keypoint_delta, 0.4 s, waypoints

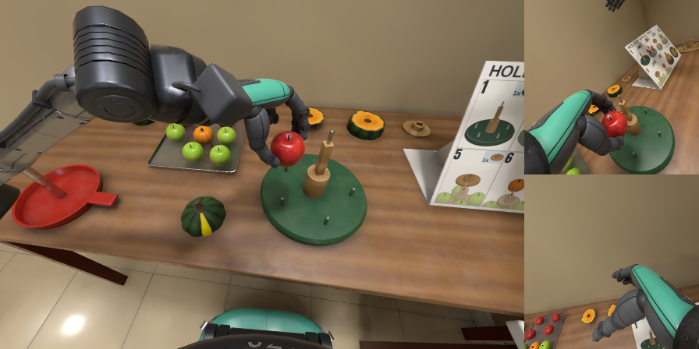R 381 -18 358, -68 62 38, 46 -2 89, 96, tips 15 -12 123, 21 106 124, 4 106 125, -13 107 122, -28 104 102. L 35 221 233, 38 93 2, -62 27 -73, 46, tips 14 -17 125, 23 -78 125, 6 -78 125, -10 -42 56, -22 -42 51. Base. Head 4 44. Camera 432, -1 78 62, 100 1 0

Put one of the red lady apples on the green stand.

R500500500501500500500500500 L577531465504496502496504469t502485497i499507499m500507499r500499499l501500500 B500500500
